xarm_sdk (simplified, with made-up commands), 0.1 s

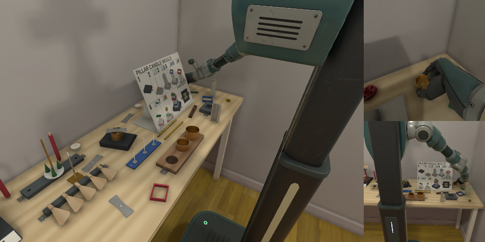R 548 -511 24, 43 48 -76, 74 -67 0, 28, tips 15 16 125, 15 75 125, 6 43 75, -10 40 67, -21 39 60. Base. Camera 0 478 530, 38 -75 -55, -87 -48 5
arm.set_servo_cartesian([547.8, -511.3, 24.1, -180.0, -40.4, 48.1])
arm.set_gripper_position(249)
arm.move_thumb(14.7, 15.9, 124.5)
arm.move_index(14.8, 74.8, 125.4)
arm.move_middle(6.2, 43.4, 74.7)
arm.move_ring(-10.0, 40.2, 66.5)
arm.move_little(-21.4, 39.3, 59.8)
base.move(0.0, 0.0, 0.0)

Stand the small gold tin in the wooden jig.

arm.set_servo_cartesian([547.7, -511.5, 24.2, -179.9, -40.4, 48.0])
arm.set_gripper_position(181)
arm.move_thumb(14.7, 20.1, 124.5)
arm.move_index(14.8, 69.4, 125.5)
arm.move_middle(6.2, 43.4, 74.2)
arm.move_ring(-10.0, 40.2, 66.6)
arm.move_little(-21.5, 39.4, 59.4)
